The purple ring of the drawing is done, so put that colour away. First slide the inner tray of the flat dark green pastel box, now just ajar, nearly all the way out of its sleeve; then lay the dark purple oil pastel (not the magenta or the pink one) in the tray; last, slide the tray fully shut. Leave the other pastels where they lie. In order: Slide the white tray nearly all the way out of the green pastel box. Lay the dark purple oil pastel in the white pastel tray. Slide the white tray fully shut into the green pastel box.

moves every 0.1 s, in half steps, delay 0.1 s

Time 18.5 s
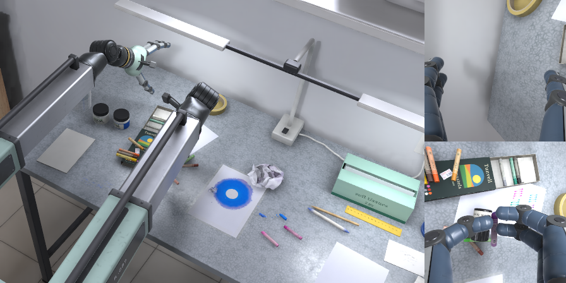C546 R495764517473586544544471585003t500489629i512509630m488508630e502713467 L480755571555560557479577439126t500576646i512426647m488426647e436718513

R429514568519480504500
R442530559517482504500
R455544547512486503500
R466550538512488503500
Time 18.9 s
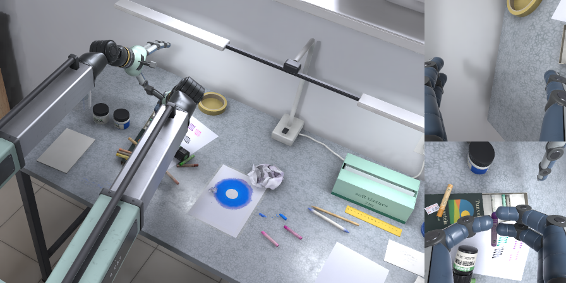C546 R482766529466580549535462586003t500489629i512509630m488508630e495717475 L480755571555560557479577439126t500576646i512426647m488426647e436718513

R475546527
R482536518506494501500
R491522509
hold
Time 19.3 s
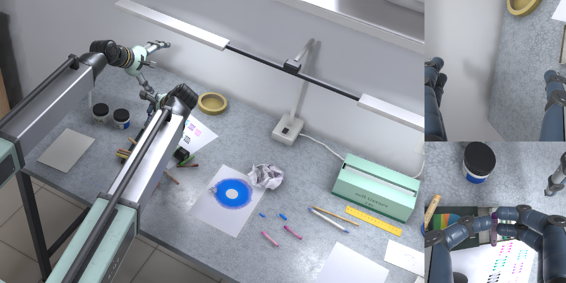C546 R478773534462577551530458586003t500489629i512509630m488508630e493725479 L480755571555560557479577439126t500576646i512426647m488426647e436718513

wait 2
R500498500
hold
R500502498502498502500
R502510496507494507500
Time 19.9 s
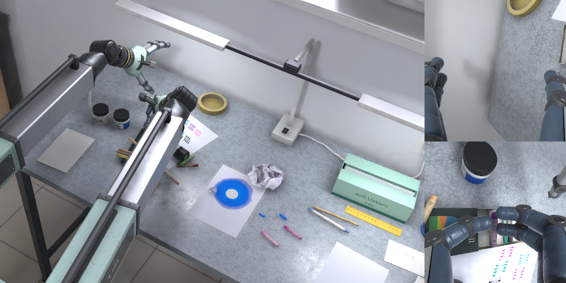C546 R477775535462577551530458586003t500489629i512509630m488508630e493727480 L480755571555560557479577439126t500576646i512426647m488426647e435718513

R506518495509492509500
R508522495509494509500
R508524495
R506524495
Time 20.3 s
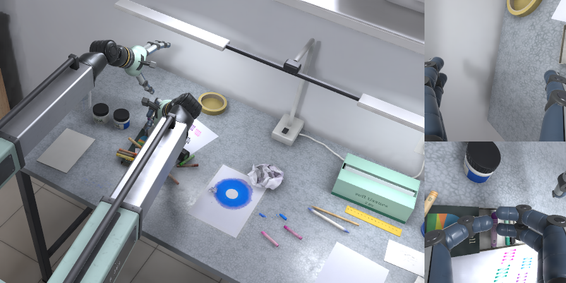C546 R478778535457573553529455585003t500489629i512509630m488508630e496730479 L480755571555560557479577439126t500576646i512426647m488426647e436718513

R506518497
R504512498
hold
hold
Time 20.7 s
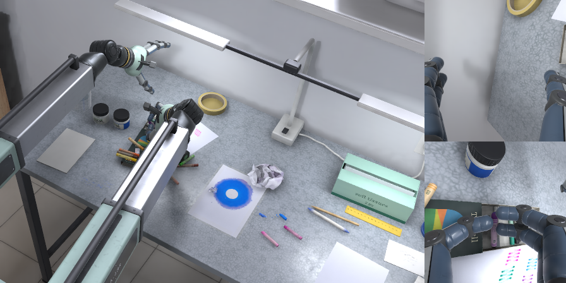C546 R478781534456572553529455584003t500489629i512509630m488508630e497734478 L480755571555560557479577439126t500576646i512426647m488426647e435718513

hold
hold
Rt500501500i500499500m500499500
Rt500499500i500501500m500501500
Rt500497500i500503500m500503500
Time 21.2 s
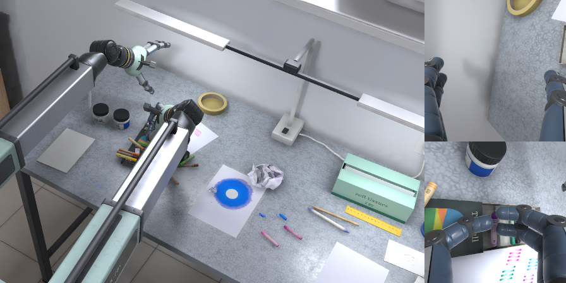C546 R478781534456572553529455585003t500489629i512509630m488508630e497734478 L480755571556560557479577439126t500576646i512426647m488426647e436718513

Rt500496500i500504500m500504500
Ri500504500m500505500
hold
hold
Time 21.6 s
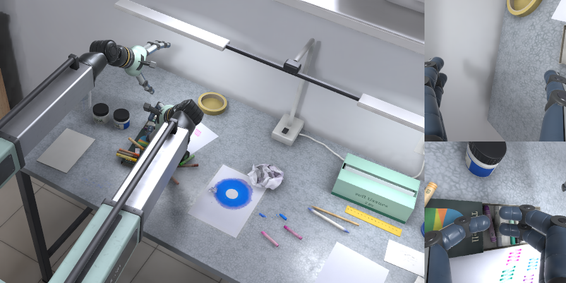C546 R478781534456572553529455585011t500485629i512513630m488513630e497734478 L480755571556560557479577439126t500576646i512426647m488426647e436718513

hold
R500488500
R502476498
R503456490
R504442477496500502500
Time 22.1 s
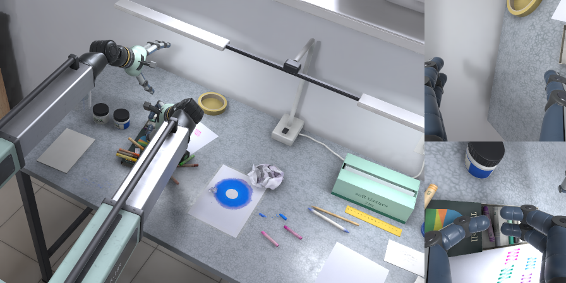C546 R478779534456572553529455585012t500485629i512514630m488514630e497733478 L480755571556560557479577439126t500576646i512426647m488426647e436718513

R497446458489500505500 L508502499504498500500
R491462437477498509500 L518506498508496499500
R482482413469498513500 L538516496516494498500
R479496396464498516500 L554524494522492498500
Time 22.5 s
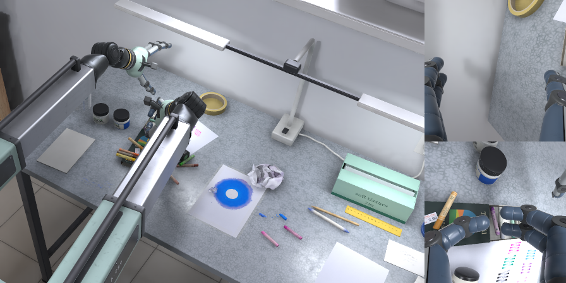C546 R478772527454575548530462588012t500485629i512514630m488514630e498726475 L481756571555559559480578441126t500576646i512426647m488426647e437719512

R475506386460500517500 L558534494524490499500
R475510384458498517500 L556536494524490499500
R477516396462498516500 L540540496518494500500
R478522412467498514500 L528540497
